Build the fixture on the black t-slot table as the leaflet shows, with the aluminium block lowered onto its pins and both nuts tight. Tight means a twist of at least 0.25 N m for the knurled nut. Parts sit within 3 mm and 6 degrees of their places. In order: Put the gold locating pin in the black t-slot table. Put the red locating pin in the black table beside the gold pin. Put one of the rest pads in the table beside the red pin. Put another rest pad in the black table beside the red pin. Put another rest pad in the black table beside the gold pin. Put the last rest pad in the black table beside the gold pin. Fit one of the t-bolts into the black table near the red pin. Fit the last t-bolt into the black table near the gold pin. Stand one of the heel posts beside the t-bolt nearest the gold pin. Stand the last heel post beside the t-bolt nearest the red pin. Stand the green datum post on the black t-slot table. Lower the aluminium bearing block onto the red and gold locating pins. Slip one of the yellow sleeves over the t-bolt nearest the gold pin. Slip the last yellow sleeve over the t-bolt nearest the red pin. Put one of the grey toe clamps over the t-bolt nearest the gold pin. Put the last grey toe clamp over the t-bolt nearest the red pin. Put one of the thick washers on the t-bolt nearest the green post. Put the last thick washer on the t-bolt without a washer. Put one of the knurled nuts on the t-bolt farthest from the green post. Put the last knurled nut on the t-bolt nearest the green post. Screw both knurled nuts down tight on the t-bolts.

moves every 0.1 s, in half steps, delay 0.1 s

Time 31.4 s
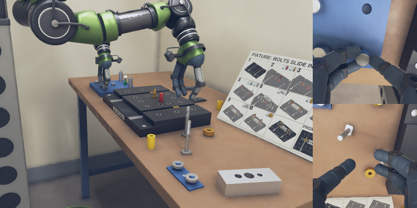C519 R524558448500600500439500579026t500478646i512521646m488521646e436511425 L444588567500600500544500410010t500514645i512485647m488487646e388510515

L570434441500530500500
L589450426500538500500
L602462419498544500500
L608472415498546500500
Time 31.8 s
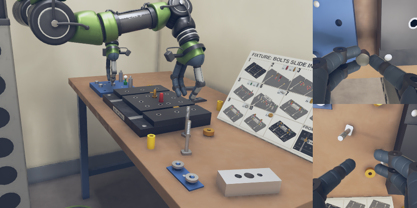C519 R524558448500600500439500579026t500478646i512521646m488521646e436511425 L455577558499600501529501404010t500514645i512485647m488487646e386510517

L610476414498546500500
L611478412498546498500
L611476412498546498500
L611476412498548498500
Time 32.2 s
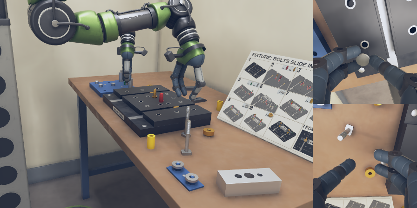C519 R524558448500600500439500579026t500478646i512521646m488521646e436511425 L471574546499600501507501400010t500514645i512485647m488487646e393511526

L611476412498548498500
L609478411498548500500
L609478411498546500500
L608480413498546500500
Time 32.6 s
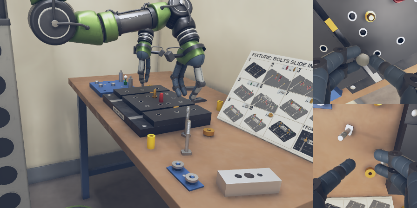C519 R524558448500600500439500579026t500478646i512521646m488521646e436511425 L491570531499600501477501403010t500514645i512485647m488487646e408511531

L608486413498546500500
L600506419498544498500
L587534430498536498500
L562554448498526498500
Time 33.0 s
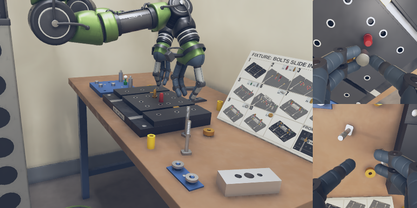C519 R524559448500600500439500579026t500478646i512521646m488521646e436511425 L506569519499600500456500410010t500514645i512485647m488487646e428506530

L536560470498516500500
L515548487t500494498i500508497
L502528496
L498512500500502498500
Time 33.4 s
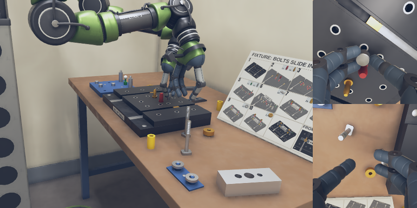C519 R524559448500600500439500579026t500478646i512521646m488521646e436511424 L515579512499600500446499416010t500514645i512486647m488487646e441501528

hold
hold
hold
hold
L498502500502500496500
